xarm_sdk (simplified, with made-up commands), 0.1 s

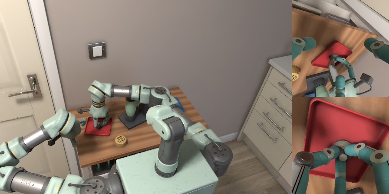R 549 105 846, 5 4 -100, 82 -57 2, 10, tips 0 -10 146, 15 8 147, -11 6 146. L 452 237 939, 51 -14 -85, 51 84 17, 84, tips 0 50 147, 44 -25 147, -43 -25 147. Base. Camera -346 254 1821, 69 -31 -66, -36 -93 6
right.set_servo_cartesian([548.8, 104.7, 846.1, 178.9, -3.4, 55.3])
right.set_gripper_position(59)
right.move_thumb(0.0, -9.9, 146.3)
right.move_index(14.5, 8.1, 146.6)
right.move_middle(-10.6, 6.2, 145.9)
left.set_servo_cartesian([452.2, 237.0, 939.1, 168.6, 30.0, 143.1])
left.set_gripper_position(504)
left.move_thumb(0.0, 49.6, 146.8)
left.move_index(43.7, -25.4, 146.6)
left.move_middle(-43.4, -25.4, 146.7)
base.move(0.0, 0.0, 0.0)

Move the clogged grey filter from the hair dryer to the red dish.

right.set_servo_cartesian([549.2, 104.9, 857.2, 178.7, -3.4, 55.2])
right.set_gripper_position(119)
right.move_thumb(0.0, -18.0, 146.3)
right.move_index(20.1, 11.6, 146.7)
right.move_middle(-16.1, 9.7, 146.0)
left.set_servo_cartesian([452.3, 237.0, 938.9, 168.6, 30.0, 143.1])
left.set_gripper_position(469)
left.move_thumb(0.0, 46.4, 146.8)
left.move_index(41.3, -23.8, 147.2)
left.move_middle(-41.5, -23.9, 147.2)
